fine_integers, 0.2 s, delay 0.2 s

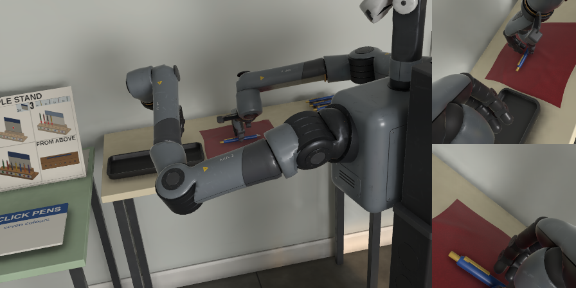R 645 143 824, 20 -5 -98, 95 -25 20, 15, tips 17 31 123, 25 62 125, 6 63 124, -13 41 63. L 544 391 941, -5 6 -100, -72 69 8, 30, tips 17 -23 124, 26 -70 125, 6 -70 125, -13 -40 66. Base. Camera -762 717 1622, 83 -29 -48, -38 -92 -11
64532,14258,82377,23564,18162,1909,1496,1670,3085,12307,2487,6207,12451,560,6257,12396,-1320,4059,6345,54417,39118,94144,12194,-28692,-1238,2980,1673,-2335,12354,2558,-6967,12487,560,-6963,12462,-1312,-4031,6648,0,0,0

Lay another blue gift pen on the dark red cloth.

64743,10522,87622,23482,18257,2067,2175,1675,2823,12352,2542,6537,12462,560,6571,12451,-1352,4051,6596,54411,39103,94166,12196,-28696,-1243,3005,1659,-2385,12381,2535,-6991,12490,560,-6983,12469,-1310,-4028,6582,1,0,-1
